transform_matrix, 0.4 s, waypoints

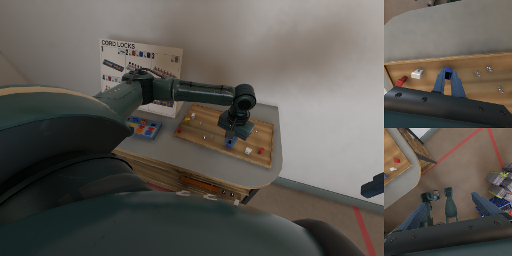R 343 -176 1032, 0 0 -100, 0 -100 0, 110. L 455 161 810, -1 0 -100, 2 100 0, 14. Base. Head 40 48. Camera 90 50 1280, 52 43 -74, 64 -77 0
right matrix: 1.000 0.000 0.000 0.343 0.000 -1.000 0.000 -0.176 0.000 0.000 -1.000 1.032; gripper: 0.110
left matrix: -1.000 0.016 -0.008 0.455 0.016 1.000 -0.003 0.161 0.008 -0.003 -1.000 0.810; gripper: 0.014
base: 0.000 0.000 0.000
head: 0.690 0.837

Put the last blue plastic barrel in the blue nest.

left matrix: -1.000 0.015 -0.008 0.455 0.016 1.000 -0.003 0.161 0.008 -0.003 -1.000 0.848; gripper: 0.000
